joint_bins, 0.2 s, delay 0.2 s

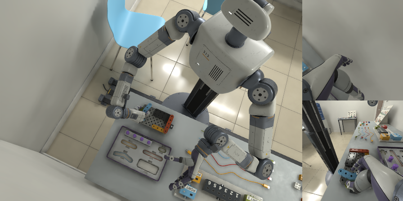R joints 39 23 -55 66 91 -104 -61, 390 -130 55, -60 -20 -77, -32 95 0, 21, tips 15 22 125, 15 72 126, 6 44 74, -10 40 66, -22 39 60. L joints 35 45 -28 136 13 -87 149, 568 213 441, 83 -53 -19, -45 -82 35, 96, tips 15 12 123, 21 -106 124, 4 -106 125, -13 -107 122, -28 -104 102. Torso joints 810. Base. Camera 695 161 1312, -28 -23 -93, -76 65 7

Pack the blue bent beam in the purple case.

129 125 126 122 126 127 122 40 128 133 128 128 124 129 128 128 128 128 128 128 128 128 128 128 128 128 128 128 129 128 255 128 128 128 128 128 128 128 128 128 128 128 128 128 128 128 128 128 128 128
